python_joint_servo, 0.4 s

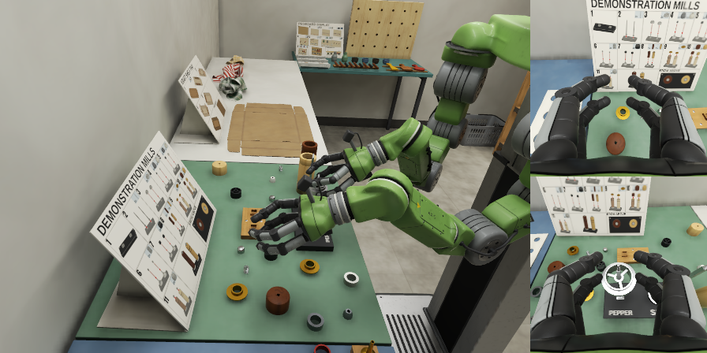R joints -49 -10 50 98 -4 -111 157, 517 55 995, 85 -1 -53, -1 -100 -1, 42, tips 18 -29 147, 18 29 147, -18 31 147, -18 -32 147. L joints 15 -19 73 73 42 -77 94, 663 276 1013, 90 -8 -44, -9 -100 0, 24, tips 18 20 147, 18 -20 147, -18 -20 147, -18 20 146. Torso joints 613. Base. Camera 686 823 1480, -4 -85 -52, -100 2 5
right.servo_j([-0.850, -0.182, 0.874, 1.711, -0.066, -1.936, 2.740])
right.gripper.move(0.042)
right.move_thumb(0.018, -0.029, 0.147)
right.move_index(0.018, 0.029, 0.147)
right.move_middle(-0.018, 0.031, 0.147)
right.move_ring(-0.018, -0.032, 0.147)
left.servo_j([0.265, -0.328, 1.269, 1.273, 0.726, -1.348, 1.644])
left.gripper.move(0.024)
left.move_thumb(0.018, 0.020, 0.147)
left.move_index(0.018, -0.020, 0.147)
left.move_middle(-0.018, -0.020, 0.147)
left.move_ring(-0.018, 0.020, 0.146)
torso.move(0.613)
base.move(0.000, 0.000, 0.000)

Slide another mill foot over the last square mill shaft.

right.servo_j([-0.849, -0.254, 0.760, 1.708, -0.169, -1.734, 2.765])
right.move_middle(-0.018, 0.003, 0.138)
right.move_ring(-0.018, -0.004, 0.138)
left.move_middle(-0.018, -0.020, 0.146)
left.move_ring(-0.018, 0.020, 0.147)
